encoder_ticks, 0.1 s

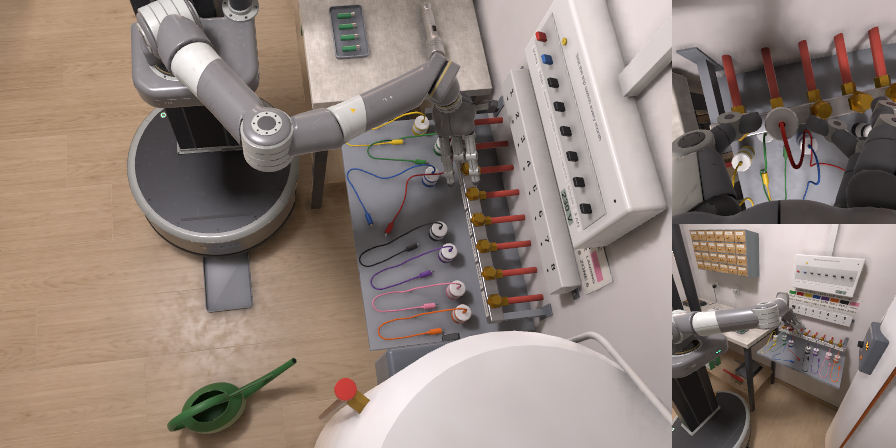R joints -25 78 85 91 103 -77 -24, 298 686 141, 14 43 -89, 97 -24 4, 55, tips 0 -40 162, 30 115 165, 0 38 164, -30 117 163. Torso joints 735. Base. Camera 955 190 1597, -30 9 -95, 11 99 6
1769,2938,3012,3089,3224,1170,1771,55,0,-40,162,30,115,165,0,38,164,-30,117,163,735,0,0,2048

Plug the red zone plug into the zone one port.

1769,2938,3012,3088,3224,1170,1771,54,0,-40,161,30,124,158,0,38,163,-30,124,157,735,0,0,2048
